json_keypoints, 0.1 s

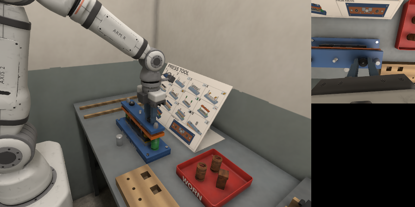R 483 -35 144, 1 0 -100, 13 -99 0, 25. Base. Camera 187 -529 490, 48 76 -44, 85 -52 4
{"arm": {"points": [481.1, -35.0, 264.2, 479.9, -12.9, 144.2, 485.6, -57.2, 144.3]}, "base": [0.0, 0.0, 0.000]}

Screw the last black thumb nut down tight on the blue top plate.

{"arm": {"points": [481.3, -35.9, 262.2, 478.0, -5.5, 142.4, 485.7, -64.6, 142.0]}, "base": [0.2, 0.0, 0.000]}
